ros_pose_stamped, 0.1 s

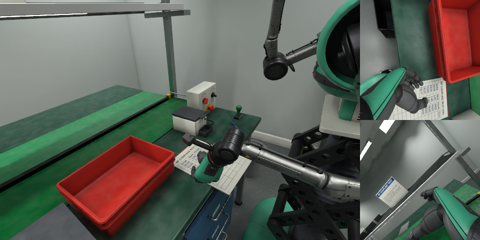R 456 57 1401, 44 89 -6, 90 -44 7, 96, tips 15 -12 123, 21 106 124, 4 106 125, -13 107 122, -28 104 102. L 370 311 854, 63 -64 -44, 0 -57 82, 32, tips 15 -23 124, 21 -70 126, 4 -70 125, -12 -71 122, -27 -74 109. Camera 102 727 1300, 54 -68 -48, -80 -59 -7
right_pose: {position: {x: 0.4562, y: 0.0575, z: 1.4010}, orientation: {x: -0.604, y: -0.407, z: -0.595, w: 0.340}}
right_gripper: {position: 0.0960}
right_thumb: {thumb_x: 0.0150, thumb_y: -0.0120, thumb_z: 0.1231}
right_index: {index_x: 0.0211, index_y: 0.1056, index_z: 0.1242}
right_middle: {middle_x: 0.0040, middle_y: 0.1063, middle_z: 0.1253}
right_ring: {ring_x: -0.0125, ring_y: 0.1067, ring_z: 0.1216}
right_little: {little_x: -0.0281, little_y: 0.1044, little_z: 0.1022}
left_pose: {position: {x: 0.3695, y: 0.3112, z: 0.8540}, orientation: {x: 0.834, y: 0.157, z: 0.298, w: 0.437}}
left_gripper: {position: 0.0324}
left_thumb: {thumb_x: 0.0151, thumb_y: -0.0227, thumb_z: 0.1242}
left_index: {index_x: 0.0209, index_y: -0.0697, index_z: 0.1255}
left_middle: {middle_x: 0.0042, middle_y: -0.0704, middle_z: 0.1251}
left_ring: {ring_x: -0.0123, ring_y: -0.0709, ring_z: 0.1220}
left_little: {little_x: -0.0273, little_y: -0.0735, little_z: 0.1093}

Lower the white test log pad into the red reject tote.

right_pose: {position: {x: 0.4565, y: 0.0574, z: 1.4011}, orientation: {x: -0.604, y: -0.407, z: -0.595, w: 0.339}}
left_pose: {position: {x: 0.3417, y: 0.3326, z: 0.8410}, orientation: {x: 0.775, y: 0.250, z: 0.324, w: 0.482}}
left_gripper: {position: 0.0328}
left_thumb: {thumb_x: 0.0152, thumb_y: -0.0221, thumb_z: 0.1241}
left_index: {index_x: 0.0209, index_y: -0.0699, index_z: 0.1249}
left_middle: {middle_x: 0.0042, middle_y: -0.0707, middle_z: 0.1252}
left_ring: {ring_x: -0.0124, ring_y: -0.0705, ring_z: 0.1221}
left_little: {little_x: -0.0272, little_y: -0.0730, little_z: 0.1093}
